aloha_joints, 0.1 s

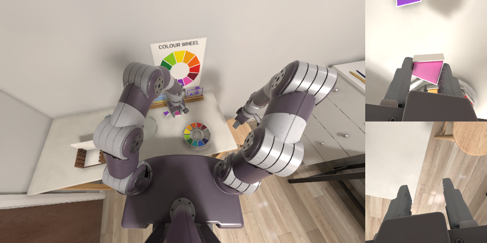R joints 27 12 36 103 0 28 -64, 361 -338 912, 0 0 -100, 60 -80 0, 46. L joints -22 28 28 88 -1 35 51, 446 37 898, 1 1 -100, 47 -88 -1, 38. Torso joints 701. Base. Head 0 60. Camera 9 -1 1560, 50 0 -87, 0 -100 0
[-0.382, 0.493, 0.495, 1.533, -0.022, 0.617, 0.890, 0.40, 0.463, 0.218, 0.627, 1.806, 0.005, 0.492, -1.113, 0.49, 0.701, 0.000, 0.000, 0.000, -0.001, 1.051]

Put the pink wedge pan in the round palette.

[-0.542, 0.519, 0.484, 1.502, 0.002, 0.628, 0.968, 0.34, 0.464, 0.218, 0.627, 1.806, 0.007, 0.492, -1.115, 0.49, 0.701, 0.000, 0.000, 0.000, -0.001, 1.050]
